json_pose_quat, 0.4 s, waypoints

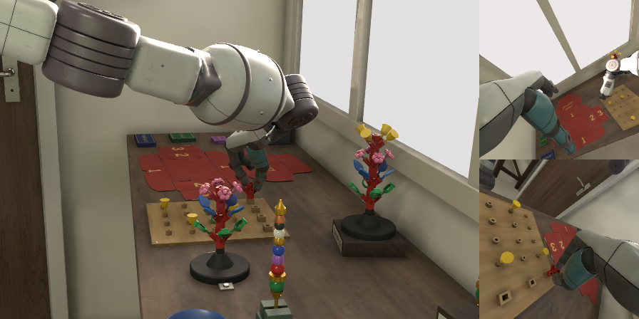R 815 46 54, 21 28 -94, -60 79 10, 3, tips 22 41 153, 24 74 155, 9 55 93. L 611 251 537, 0 0 -100, -100 0 0, 119, tips 22 14 152, 30 -130 154, 6 -130 154. Camera 481 -1182 463, 23 93 -27, 97 -24 2
{"right": {"position": [0.815, 0.046, 0.054], "rotation": [0.146, -0.307, 0.935, 0.102], "gripper": 0.003, "thumb": [0.022, 0.041, 0.153], "index": [0.024, 0.074, 0.155], "middle": [0.009, 0.055, 0.093]}, "left": {"position": [0.611, 0.251, 0.537], "rotation": [0.001, 0.707, -0.707, 0.001], "gripper": 0.119, "thumb": [0.022, 0.014, 0.152], "index": [0.030, -0.130, 0.154], "middle": [0.006, -0.130, 0.154]}}

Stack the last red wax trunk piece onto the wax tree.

{"right": {"position": [0.814, 0.045, 0.062], "rotation": [0.146, -0.309, 0.934, 0.103], "gripper": 0.000, "thumb": [0.022, 0.046, 0.152], "index": [0.024, 0.069, 0.154], "middle": [0.009, 0.055, 0.092]}}
